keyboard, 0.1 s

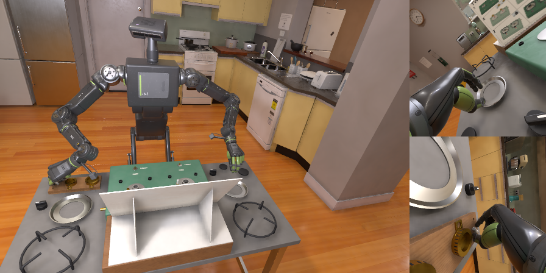R -590 767 794, -47 82 32, -63 -5 -78, 5, tips 13 34 123, 16 64 125, 7 44 67, -10 41 60, -22 41 54. L 228 720 941, 12 90 -41, -24 43 87, 21, tips 15 -29 125, 23 -65 126, 6 -65 125, -10 -40 66, -21 -39 60. Camera 799, 5 50 87, 99 -11 0

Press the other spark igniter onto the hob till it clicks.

R> a2 r1 w1 x2 L> x1
